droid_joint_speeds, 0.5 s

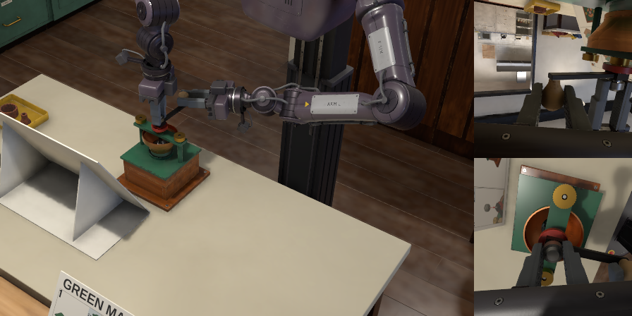R joints 104 23 -113 99 -71 10 51, 468 -77 202, 0 1 -100, -91 -41 0, 22. L joints 49 45 -110 119 32 -7 42, 374 -84 206, 48 -87 -12, 88 48 0, 25. Torso joints 814. Base. Camera 1402 938 1200, -60 -49 -63, -65 76 3

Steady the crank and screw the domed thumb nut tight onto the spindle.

[0.00, 0.01, 0.00, 0.02, 0.01, -0.02, 2.21, 0.88, 0.00, 0.00, 0.00, -0.01, 0.00, 0.00, 0.00, 0.86, 0.002, 0.000, 0.000, 0.000]
